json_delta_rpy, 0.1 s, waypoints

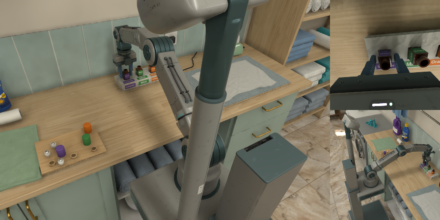R 740 -29 64, 0 -1 -100, 0 -100 1, 45. Base. Camera -323 397 778, 64 -41 -64, -51 -86 4

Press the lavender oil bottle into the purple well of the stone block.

{"arm": {"position": {"x": -0.5, "y": -0.4, "z": 0.3}, "rotation": {"roll": 0.3, "pitch": 0.4, "yaw": -0.1}, "grip": 0.48}}
